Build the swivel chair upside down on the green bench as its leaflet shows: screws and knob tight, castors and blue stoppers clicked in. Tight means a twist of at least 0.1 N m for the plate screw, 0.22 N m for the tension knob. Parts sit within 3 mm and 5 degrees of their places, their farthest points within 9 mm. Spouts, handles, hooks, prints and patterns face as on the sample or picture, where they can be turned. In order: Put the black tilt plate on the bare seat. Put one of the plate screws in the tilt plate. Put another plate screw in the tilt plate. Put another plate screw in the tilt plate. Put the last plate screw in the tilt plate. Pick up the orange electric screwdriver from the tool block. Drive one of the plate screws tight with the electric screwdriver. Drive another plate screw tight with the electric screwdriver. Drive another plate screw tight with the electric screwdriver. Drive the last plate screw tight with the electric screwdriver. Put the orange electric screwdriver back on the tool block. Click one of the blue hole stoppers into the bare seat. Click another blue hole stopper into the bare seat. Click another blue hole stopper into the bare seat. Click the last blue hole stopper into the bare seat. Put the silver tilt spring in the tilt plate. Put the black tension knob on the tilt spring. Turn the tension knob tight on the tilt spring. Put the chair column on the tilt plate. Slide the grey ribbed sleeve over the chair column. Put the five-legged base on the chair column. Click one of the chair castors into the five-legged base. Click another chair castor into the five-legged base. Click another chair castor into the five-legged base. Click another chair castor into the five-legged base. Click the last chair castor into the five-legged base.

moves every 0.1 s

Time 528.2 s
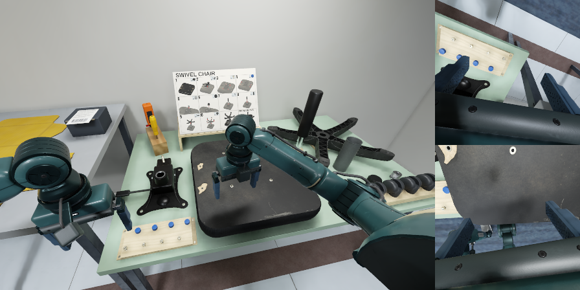C537 R515612341500600499594501535110e578586313 L435600302500600500406500465110e379554253 E479537

hold
hold
R499500501501499501500
R499500503502498501500
R498500506503496502500
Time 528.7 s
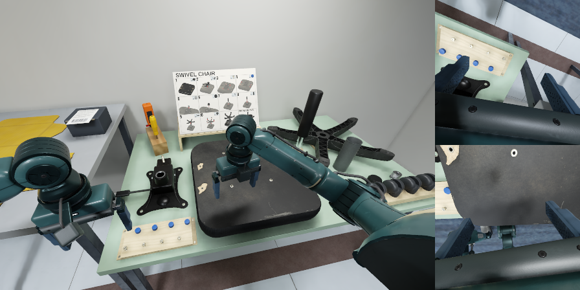C537 R514612342498600501593501537110e578586312 L435600302500600500406500465110e379554254 E479537

R496500508505494503500
R495499510506493504500e508494501
R495498512507492505500e509491502
R494497514509490505500e510492501
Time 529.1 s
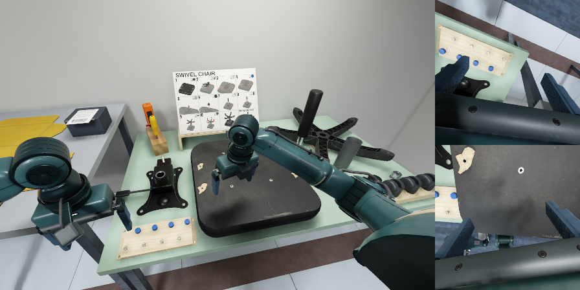C537 R512611347491599510588503547110e581584313 L435600302500600500406500465110e379554253 E479537

R493497515511487505500e511493500
R492495517513486506500e512491500
R492493518514484506500e513490499
R492491519516482505500e514488499
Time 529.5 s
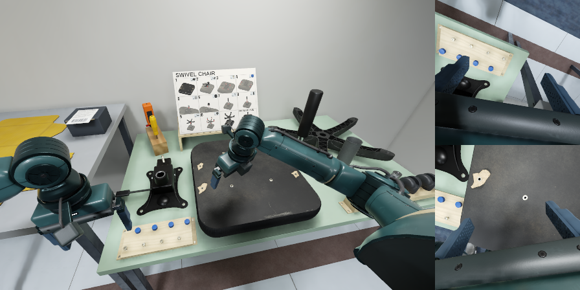C537 R509609354479594526575498566110e586580313 L435600302500600500406500465110e379554254 E479537

R491489519517481505500e515488498
R490486519519480504500e516487498
R491483518521478504500e517486497
R491481516523476503500e518486495
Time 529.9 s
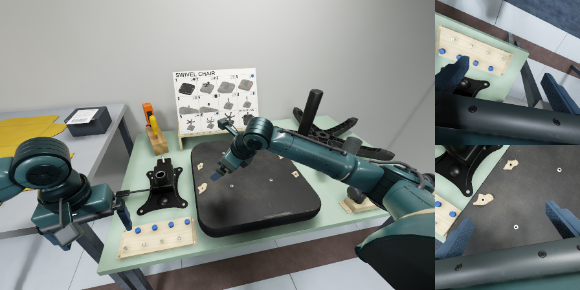C537 R505602362463582544551479583110e593574312 L435600302500600500406500465110e379554253 E479537

R491478515525476502500e518485494
R490476511527475501500e518483494
R491474507528474500500e518483493
R492472503530474499500e520483491
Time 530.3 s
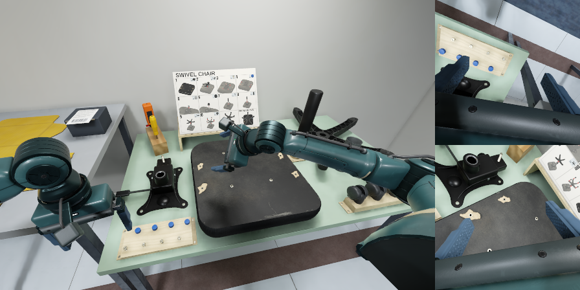C537 R501592367443561555519444581110e600567309 L435600302500600500406500465110e379554253 E479537

R493470498532474499500e520482489
R494469492533474498500e519482488
R496467487535474498500e518481487
R497467482537475498500e519482485
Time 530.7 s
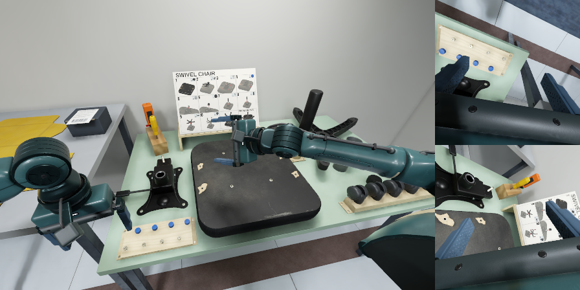C537 R498578363423534554491411544110e609559304 L435600302500600500406500465110e379554253 E479537

R499465478540476498500
R501464472543476497500
R504463467548476496500
R505463461553476496500
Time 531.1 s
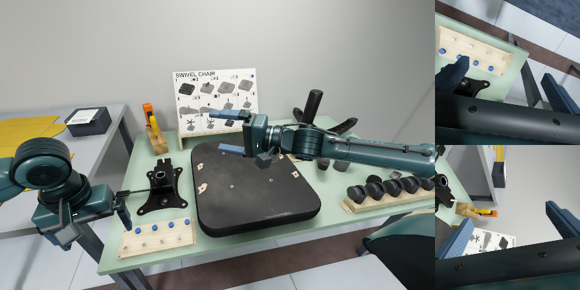C537 R499563350407507537482406473110e616551297 L435600302500600500406500465110e379554253 E479537

R507467455558476495500
R509476450562475493500
R512488449563475492500
R514500453559476491500
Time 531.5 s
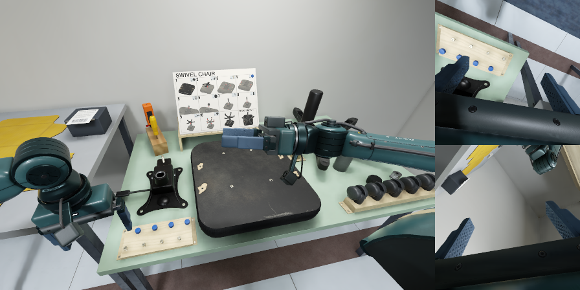C537 R504554329400500502499468405110e622545289 L435600302500600500406500465110e379554253 E479537

R516511458555477489500
R520520465552477488500
R524527472548477487500
R529532479545477486500e505497488 Le500500499
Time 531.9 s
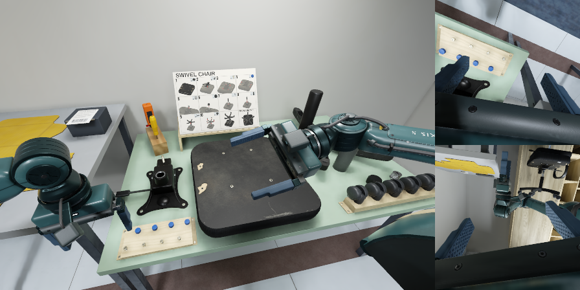C537 R513564314407527477532539414110e624541283 L435600302500600500406500465110e379554253 E479537

R533534485541476484500e505499489
R536534492537477483500e504500489 Le500500499
R540534497534478482500e504499489
R542531502530478482500
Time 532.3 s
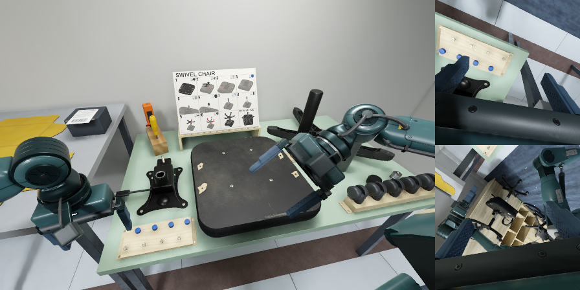C537 R530578311427563473568562461110e626540277 L435600302500600500406500465110e379554253 E479537

R544529505526480481500
R545524508523481481500
R545520509520483481500e503501491
R544516511517485481500e502503492
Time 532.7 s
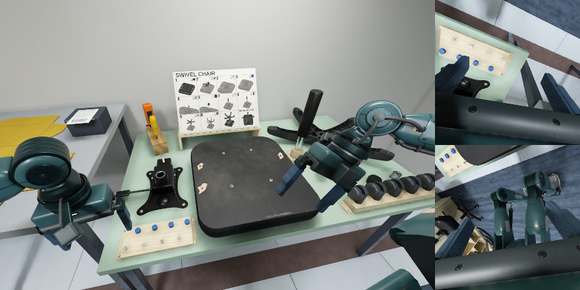C537 R549588314455588482589546502110e628539272 L435600302500600500406500465110e379554254 E479537

R542511511515486482500e502502492
R539508510512488483500e502502493
R536505509510490484500
R533503508508491485500
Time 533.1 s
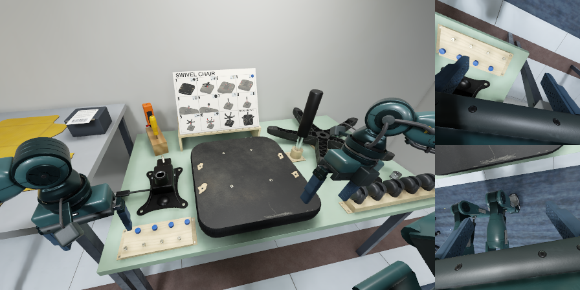C537 R566592319480598493595521524110e628540268 L435600302500600500406500465110e379554253 E479537

R529501507506493487500
R525500506505495489500
R520499505504496491500e501503497
R515499503502496493500
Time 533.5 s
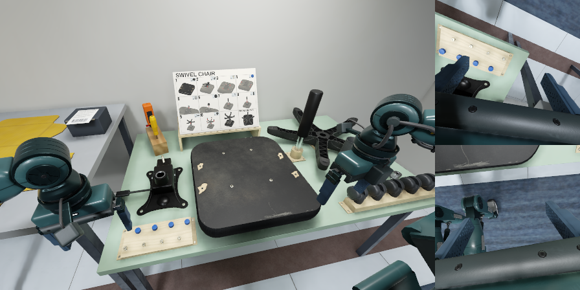C537 R576591321496600499594504533110e629540266 L435600302500600500406500465110e379554254 E479537

R511499502501498495500
R506499501501499497500
hold
R500500500
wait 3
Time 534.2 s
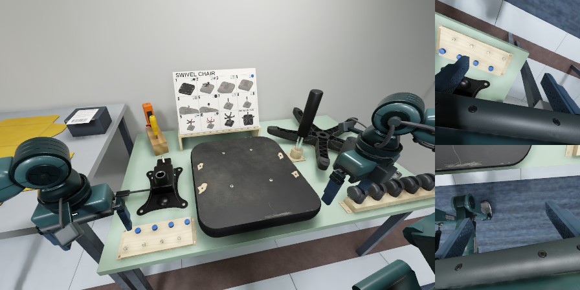C537 R578591322500600500594500534110e629540266 L435600302500600500406500465110e379554254 E479537

B502497497
B504492494
B507487491
B509483488
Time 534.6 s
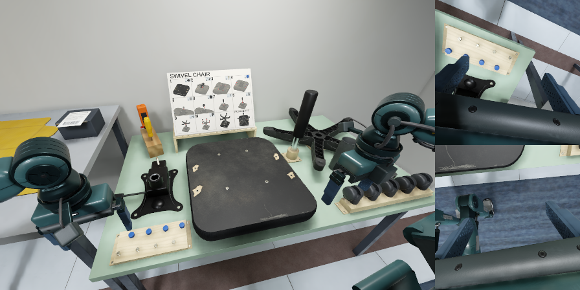C537 R578591322500600500594500534110e628540266 L435600302500600500406500465110e378554252 E479537

B511480485
B513476483
B515473481
B516470478
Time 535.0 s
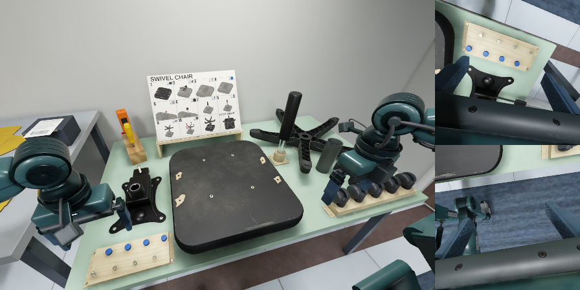C537 R578591321500600500594500534110e627540265 L435600302500600500406500465110e377554251 E479537

B517467476
B518465475
B519463473
B520462472
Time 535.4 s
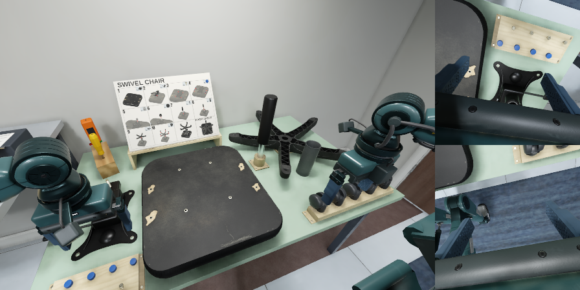C537 R578591321500600500594500534110e627540265 L435600302500600500406500465110e377554250 E479537

B520462472
B520462473
B520462473
B519463473
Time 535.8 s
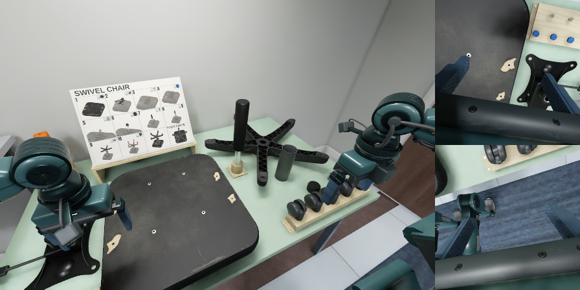C537 R578591321500600500594500534110e627540265 L435600302500600500406500465110e377554250 E479537

B519464474
B518466475
B517469477
B515471479
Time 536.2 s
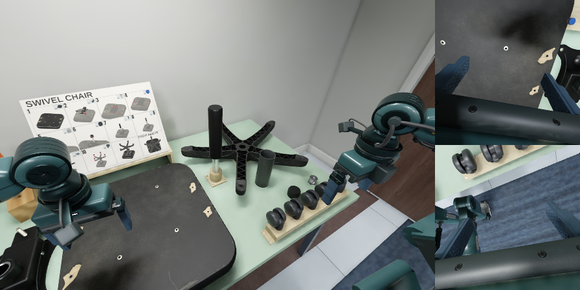C537 R578591321500600500594500534110e627540265 L435600302500600500406500465110e377554251 E479537

B513474482
B512478484
B510482486
B508486489
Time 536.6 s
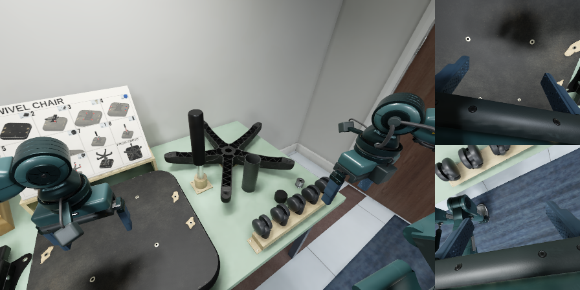C537 R578591321500600500594500534110e628540265 L435600302500600500406500465110e378554252 E479537

B505490493
B503495496
hold
hold
